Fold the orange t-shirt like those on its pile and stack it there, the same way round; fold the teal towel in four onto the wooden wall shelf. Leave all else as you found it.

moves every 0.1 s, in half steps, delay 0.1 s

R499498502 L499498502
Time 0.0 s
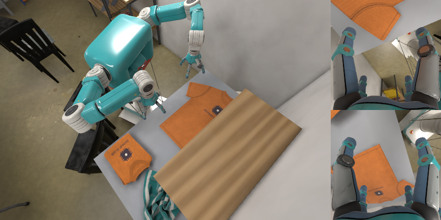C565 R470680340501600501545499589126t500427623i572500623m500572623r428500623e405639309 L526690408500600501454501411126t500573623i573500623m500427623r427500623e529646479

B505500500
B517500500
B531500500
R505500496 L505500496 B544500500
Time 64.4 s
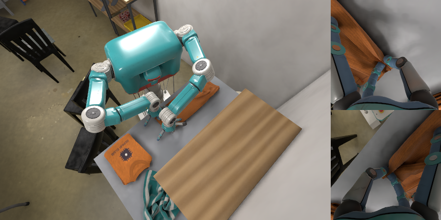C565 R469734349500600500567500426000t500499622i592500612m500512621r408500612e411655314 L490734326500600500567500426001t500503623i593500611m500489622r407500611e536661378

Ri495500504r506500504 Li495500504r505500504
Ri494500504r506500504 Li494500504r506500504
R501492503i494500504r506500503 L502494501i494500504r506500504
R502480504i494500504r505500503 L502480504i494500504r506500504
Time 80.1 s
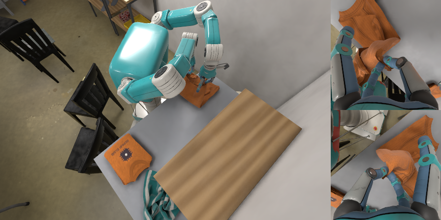C565 R518686399499600500578500437000t500499622i576500622m500512621r424500622e494616333 L542686379500600500578500437001t500503623i575500622m500489622r424500622e541637452

R514506507500504500500 L509506504500504500500
R524512511500506500500 L518512505500506500500
R529516515500508500500 L523518506500508500500
R531520519501510498500 L523522509500510500500
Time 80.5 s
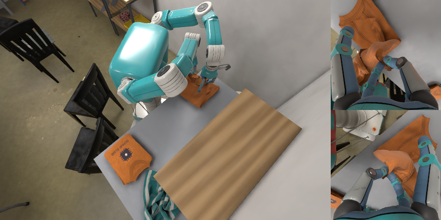C565 R522689400499600500576500435000t500499622i576500622m500512621r424500622e496617334 L545689380500600500576500435001t500503623i575500622m500489622r424500622e542639452

R533524520499510497500 L524522511500510500500
R533526520498510499500 L524524511499510497500
R531526521500512500500 L524526511499512497500
R530526520501512498500 L523528513500512500500
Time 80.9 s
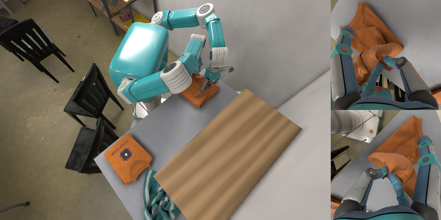C565 R530695405500600500570500428000t500499622i576500622m500512621r424500622e502622341 L551695382500600500570500428001t500503623i575500622m500489622r424500622e545643455

R527528521501510498500 L523528516500510500500
R524528521 L524528519
R524530521 L523528520
R523532523 L521532522
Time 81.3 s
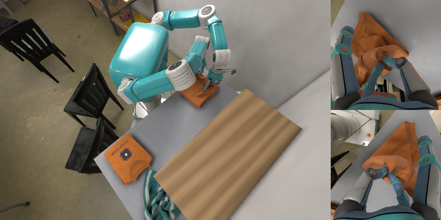C565 R535701409500600500566500425000t500499622i576500622m500512621r424500622e505625345 L556701385500600500566500425001t500503623i575500622m500489622r424500622e547646457

R523532523e517522531 L521534522
R521532522e514520529 L523534523
R520534521 L521534522
R516538518 L518536520
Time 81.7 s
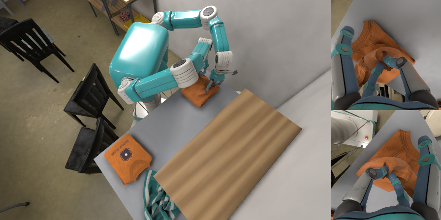C565 R540709413500600500566500425000t500499622i576500622m500512621r424500622e509630352 L561709390500600500566500425001t500503623i575500622m500489622r424500622e550650461

R515538517 L516536518
R514538515 L513538516
R513538513 L513540513
R511538512 L512540511
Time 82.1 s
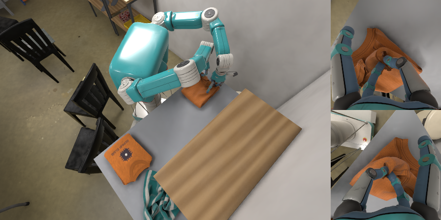C565 R544717417500600500566500425000t500499622i576500622m500512621r424500622e513636356 L564717393500600500566500425001t500503623i575500622m500489622r424500622e553655465

R510536510 L510534510
R507528507 L506528509
R502520504 L504520505
R501508503 L501510503
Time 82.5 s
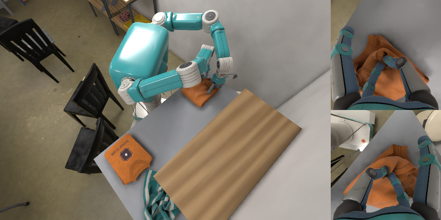C565 R546725419500600500567500425000t500499622i576500622m500512621r424500622e515642359 L567725395500600500566500425001t500503623i575500622m500489622r424500622e554659466

R499502502
hold
hold
hold
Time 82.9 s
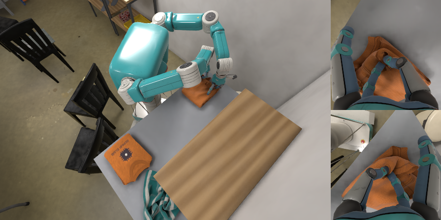C565 R546726419500600500566500425000t500499622i576500622m500512621r424500622e515643360 L567726395500600500566500425001t500503623i575500622m500489622r424500622e554660466

hold
hold
hold
hold
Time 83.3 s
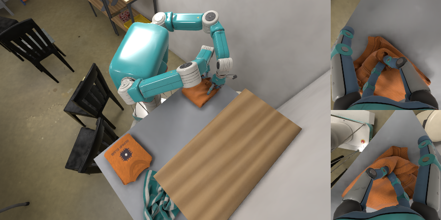C565 R546726419500600500566500425000t500499622i576500622m500512621r424500622e515643360 L567726395500600500566500425001t500503623i575500622m500489622r424500622e554660466

hold
hold
hold
hold
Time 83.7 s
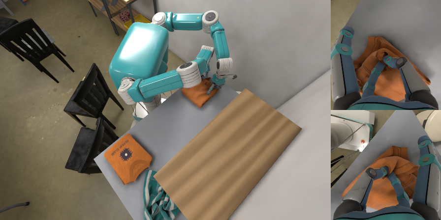C565 R546726419500600500566500425000t500499622i576500622m500512621r424500622e515643360 L567726395500600500566500425001t500503623i575500622m500489622r424500622e554660466

hold
hold
hold
hold
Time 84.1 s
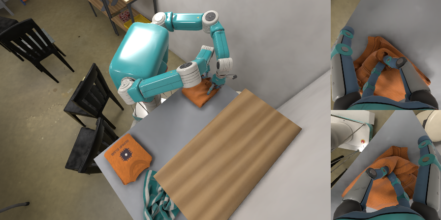C565 R546726419500600500566500425000t500499622i576500622m500512621r424500622e515643360 L567726395500600500566500425001t500503623i575500622m500489622r424500622e554660466

hold
hold
hold
hold
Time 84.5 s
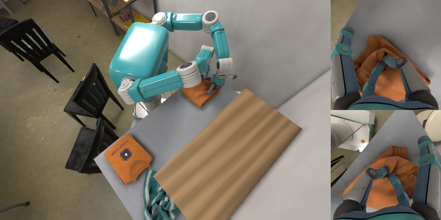C565 R546726419500600500566500425000t500499622i576500622m500512621r424500622e515643360 L567726395500600500566500425001t500503623i575500622m500489622r424500622e554660466

hold
hold
hold
hold
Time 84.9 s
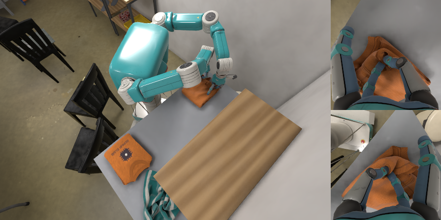C565 R546726419500600500566500425000t500499622i576500622m500512621r424500622e515643360 L567726395500600500566500425001t500503623i575500622m500489622r424500622e554660466

hold
hold
hold
hold
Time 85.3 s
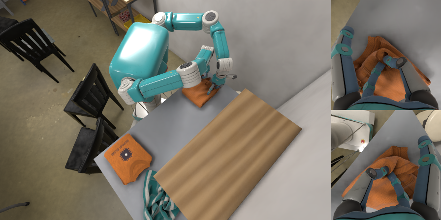C565 R546726419500600500566500425000t500499622i576500622m500512621r424500622e515643360 L567726395500600500566500425001t500503623i575500622m500489622r424500622e554660466

hold
hold
hold
hold
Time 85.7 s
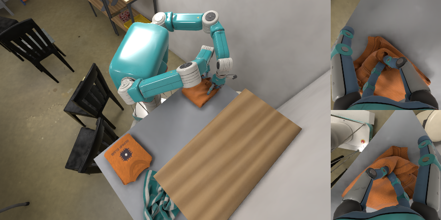C565 R546726419500600500566500425000t500499622i576500622m500512621r424500622e515643360 L567726395500600500566500425001t500503623i575500622m500489622r424500622e554660466

hold
hold
hold
hold
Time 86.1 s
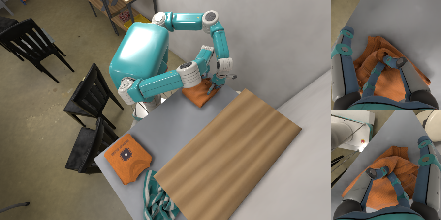C565 R546726419500600500566500425000t500499622i576500622m500512621r424500622e515643360 L567726395500600500566500425001t500503623i575500622m500489622r424500622e554660466

hold
hold
hold
hold
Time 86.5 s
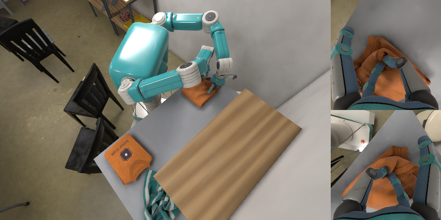C565 R546726419500600500566500425000t500499622i576500622m500512621r424500622e515643360 L567726395500600500566500425001t500503623i575500622m500489622r424500622e554660466

hold
hold
hold
hold
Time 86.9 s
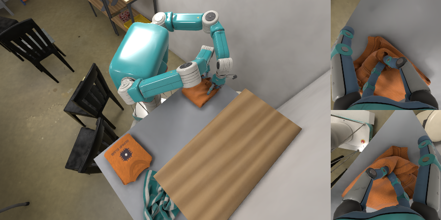C565 R546726419500600500566500425000t500499622i576500622m500512621r424500622e515643360 L567726395500600500566500425001t500503623i575500622m500489622r424500622e554660466

hold
hold
hold
hold
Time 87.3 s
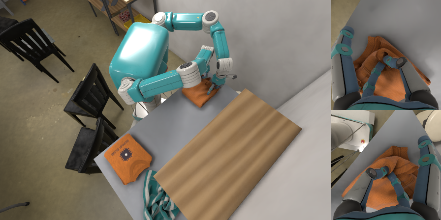C565 R546726419500600500566500425000t500499622i576500622m500512621r424500622e515643360 L567726395500600500566500425001t500503623i575500622m500489622r424500622e554660466

hold
hold
hold
hold
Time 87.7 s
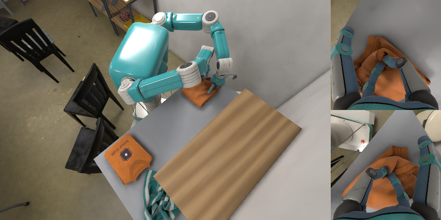C565 R546726419500600500566500425000t500499622i576500622m500512621r424500622e515643360 L567726395500600500566500425001t500503623i575500622m500489622r424500622e554660466

hold
hold
hold
hold
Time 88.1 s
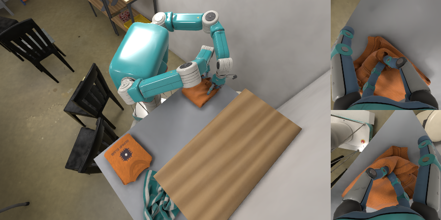C565 R546726419500600500566500425000t500499622i576500622m500512621r424500622e515643360 L567726395500600500566500425001t500503623i575500622m500489622r424500622e554660466

hold
hold
hold
hold
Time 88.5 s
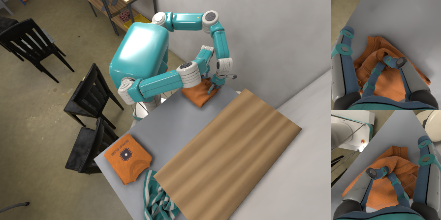C565 R546726419500600500566500425000t500499622i576500622m500512621r424500622e515643360 L567726395500600500566500425001t500503623i575500622m500489622r424500622e554660466

hold
hold
hold
hold
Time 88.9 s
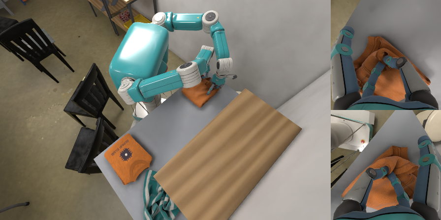C565 R546726419500600500566500425000t500499622i576500622m500512621r424500622e515643360 L567726395500600500566500425001t500503623i575500622m500489622r424500622e554660466

hold
R497490498 L495488497
R495480494e493482496 L491480492
R490470490 L487472487
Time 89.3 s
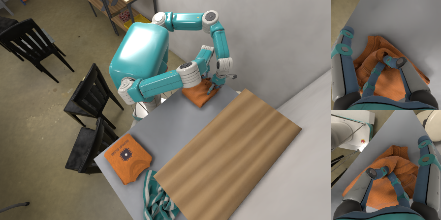C565 R546725418500600500566500425000t500499622i576500622m500512621r424500622e515643359 L566725395500600500566500425001t500503623i575500622m500489622r424500622e554660466

R485466487 L482466483
R481464485 L479462481
R481460482 L477460480
R479460481 L476460479
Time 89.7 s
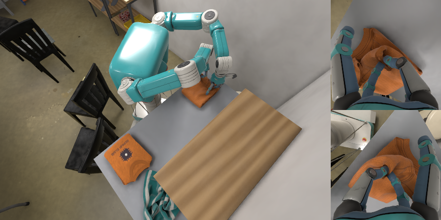C565 R543718415500600500566500425000t500499622i576500622m500512621r424500622e513637356 L563718391500600500566500425001t500503623i575500622m500489622r424500622e553656463

R477462480 L474460478
R475462476 L472462474
R470460473499500502500 L467460470
R464460471 L464458468
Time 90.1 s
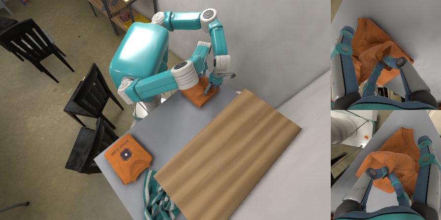C565 R537709410500600500566500425000t500499622i576500622m500512621r424500622e509630348 L557709385500600500566500425001t500503623i575500622m500489622r424500622e549651457

R463460470 L464460471
R469468474e475470473 L471468475
R478478483e482478483 L478478483
R492496494 L492496494
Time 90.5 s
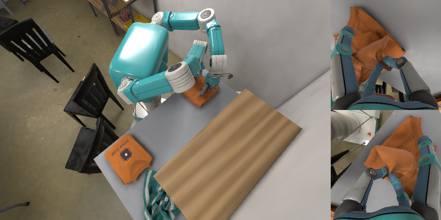C565 R531703405500600500566500425000t500499622i576500622m500512621r424500622e505625343 L551703380500600500566500425001t500503623i575500622m500489622r424500622e546648453

R504514505 L502514504
R513534513 L513534513
R518544520 L519542518
R520546521 L520548521
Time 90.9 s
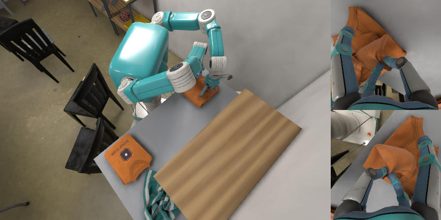C565 R533709407499600500566500425000t500499622i576500622m500512621r424500622e507628345 L553709382500600500566500425001t500503623i575500622m500489622r424500622e548651454

R519546518 L520546521
R518544517 L518544520
R518540517 L516540516
R516536516 L516536516
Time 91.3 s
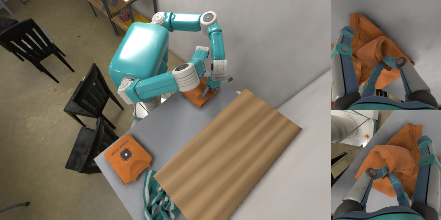C565 R538719410499600500566500425000t500499622i576500622m500512621r424500622e512635350 L557719386500600500566500425001t500503623i575500622m500489622r424500622e551656458

R514532515 L516532516
R511526512 L511526512
R506518509e503508517 L506518509
R502508504e500502510 L504508505
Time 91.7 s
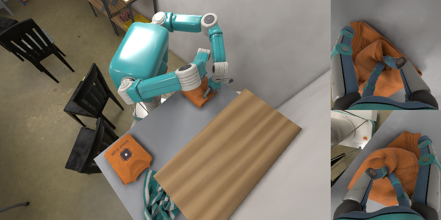C565 R540725413499600500566500425000t500499622i576500622m500511621r424500622e514639353 L560725388500600500566500425001t500503623i575500622m500489622r424500622e552659459

hold
hold
hold
R496484499 L494484498
R492470494497502501500 L489468495499500502500
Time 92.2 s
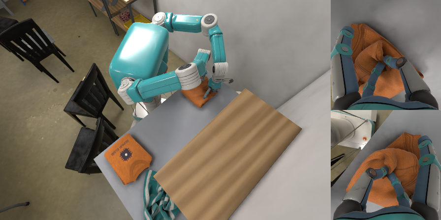C565 R540726413499600500566500425000t500499622i576500622m500511621r424500622e514639354 L560726388500600500566500425001t500503623i575500622m500489622r424500622e552660460

R487454491 L485454490498500503500
R482444488498500503500 L483446486498500503500
R478438483497500505500 L480440484497500505500
R476438479495500504500 L475438480497500505500
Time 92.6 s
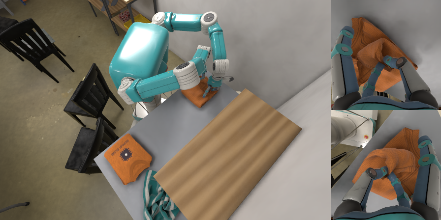C565 R538718411498600498566500425000t500499622i576500622m500511621r424500622e512634352 L558718386498600499566500425001t500503623i575500622m500489622r424500622e551656459

R471440478495500504500 L473438479495500504500
R470442477497500505500e476464479 L471440475495500504500
R469444474496500507500 L469444474496500507500
R468446473492500509500 L468448473493500510500
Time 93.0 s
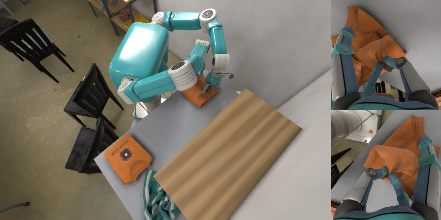C565 R533705406495600496566500425000t500499622i576500622m500511621r424500622e507627347 L552705382495600495566500425001t500503623i575500622m500489622r424500622e549651457

R464448471489500512500 L465448469489502512500
R461448469488500514500 L462448467487502513500
R459450465485500514500 L459450465487500513500
R455454462485500514500 L455454462485500514500
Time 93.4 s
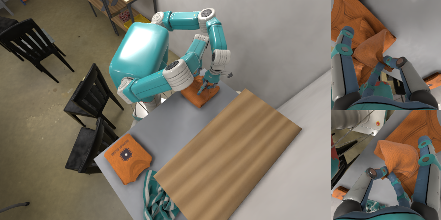C565 R525695400487599489566500425000t500499622i576500622m500511621r424500622e502622343 L545694375486598489566500425001t500503623i575500622m500489622r424500622e546648453

R454464461487500515500 L454464461487500515500
R455476460486500517500 L455476460487500515500
R455488460484500516500 L455488460485500514500m500536467
R454498461484500516500e488492489 L454498461484500516500
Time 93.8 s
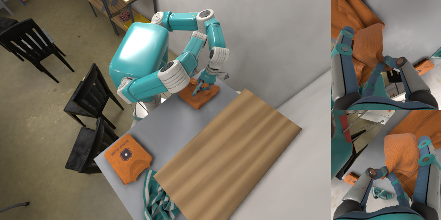C565 R516687391476595479566500425000t500499622i576500622m500511621r424500622e498618339 L535687367476595480566501425001t500503623i575500622m500489622r424500622e544647449

R454508461484500516500 L452508460484500516500
R453512459486500517500 L453512459484500516500
R455518460487500515500 L455518460487500515500
R457522464488500514500 L458522462487500515500
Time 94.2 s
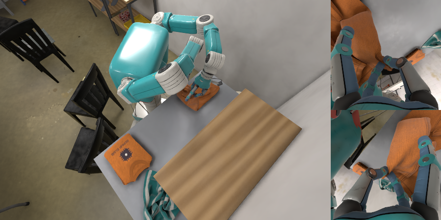C565 R506688382465588469566500425000t500499622i576500622m500511621r424500622e497618336 L525688358465589469566500425001t500503623i575500622m500489622r424500622e543652446

R464522471489502512500 L465522469488500511500
R476518479492502509500 L476518479493500507500
R485510490495500504500 L485510490497500505500
hold
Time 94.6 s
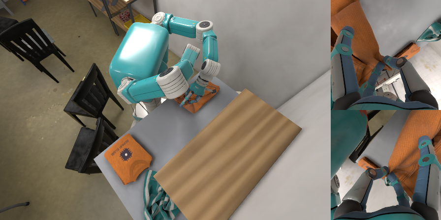C565 R498693376457582463566500425000t500499622i576500622m500511621r424500622e497620333 L518693351458583463566500425001t500503623i575500622m500489622r424500622e543658443

hold
hold
hold
hold
hold
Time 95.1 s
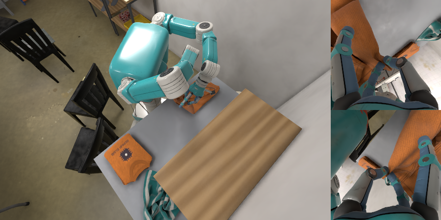C565 R497694375457582462566500425000t500499622i576500622m500511621r424500622e498620333 L517694351457582463566501425001t500503623i575500622m500489622r424500622e543659443

hold
R507496507502500497500 L505496506502500497500
R516496516506500495500 L516496516504500493500
R525498524508500491500 L525498524507500490500
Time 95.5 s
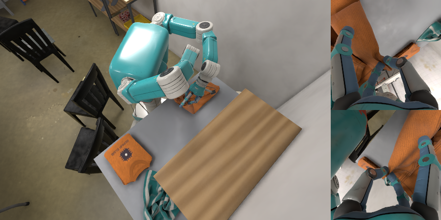C565 R499694377459584464566500425000t500499622i576500622m500511621r424500622e498620334 L519694352458583464566500425001t500503623i575500622m500489622r424500622e543658443

R531498529510500490500 L530498530508500488500
R535498534511500488500 L535498534511500488500
R536500536512498486500 L539498536512500486500
R537500535512498486500 L539500536512500486500
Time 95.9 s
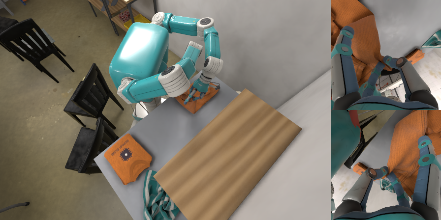C565 R506694383465589469566500425000t500499622i576500622m500511621r424500622e499620336 L526694358465588469566500425001t500503623i575500622m500489622r424500622e544655446

R537500535512500486500e506500516 L537500535512500486500
R537504535513500487500e506500516 L536504536512500486500
R537508535512500486500 L536508536512500486500
R535514534512500486500 L535514534512500486500
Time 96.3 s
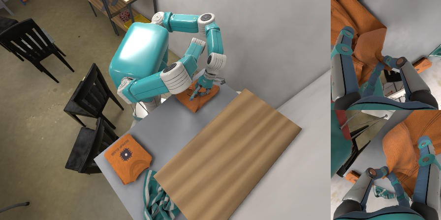C565 R516696391475594478566500425000t500499622i576500622m500511621r424500622e501621340 L535696367476594478566499425001t500503623i575500622m500489622r424500622e546652451

R535520534512500486500 L536520532512500486500
R534526532512500486500 L534526532513500487500
R534530532512500486500 L532528534513500487500
R532530531512500486500 L532530531512500486500
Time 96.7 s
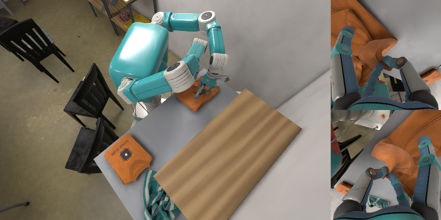C565 R523700397484598485566500425000t500499622i576500622m500511621r424500622e503623342 L543700373484598485566500425001t500503623i575500622m500489622r424500622e547651453

R530530530512500486500 L530530530512500486500
R530532527511500488500 L529532529511500488500
R530534527510500490500 L530534527510500490500
R528536526510500490500 L528538526510500490500
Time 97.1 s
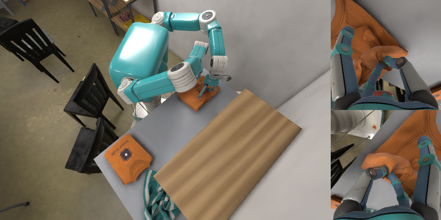C565 R530708404493599493566500425000t500499622i576500622m500511621r424500622e507627345 L550708379493600493566500425001t500503623i575500622m500489622r424500622e548652455

R525538524510500490500 L526538525510500490500
R523540523508500491500e512518518 L523540523507500490500
R521542522504500493500e514522522 L521542522504500493500
R520540521503500495500e515526520 L518540520502500497500
